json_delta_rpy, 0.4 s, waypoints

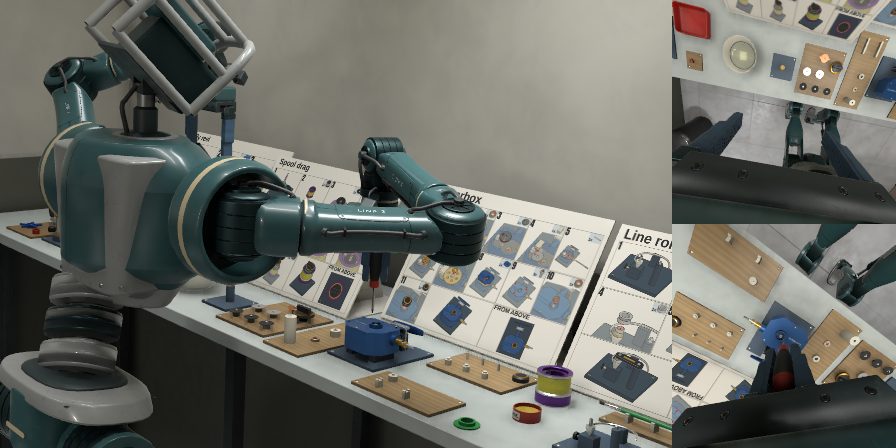R 417 -121 959, 0 1 -100, -73 68 1, 20. L 330 276 1131, 0 0 -100, 0 -100 0, 110. Base. Camera -811 -1435 1416, 64 74 -20, 76 -64 5

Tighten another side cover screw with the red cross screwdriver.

{"right": {"position": {"x": 13.7, "y": -9.4, "z": -0.5}, "rotation": {"roll": -0.2, "pitch": -0.3, "yaw": 43.9}, "grip": 0.00}, "left": {"position": {"x": 0.0, "y": 0.2, "z": -0.2}}, "base": {"forward": -0.1, "left": 0.0, "turn_left": 0.0}}
